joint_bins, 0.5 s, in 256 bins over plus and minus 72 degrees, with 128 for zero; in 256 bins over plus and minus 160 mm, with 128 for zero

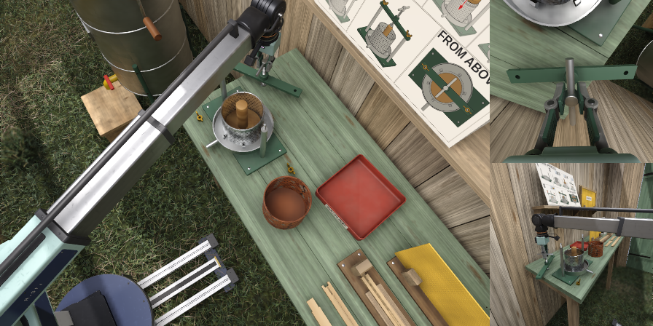R joints -20 95 273 286 0 -95 -11, 1007 339 109, 0 0 -100, -51 86 0, 18. Torso joints 583. Base. Camera 617 -218 1003, 17 32 -93, 86 -52 -2

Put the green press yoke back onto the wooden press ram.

129 137 123 123 128 120 141 24 128 128 128 128
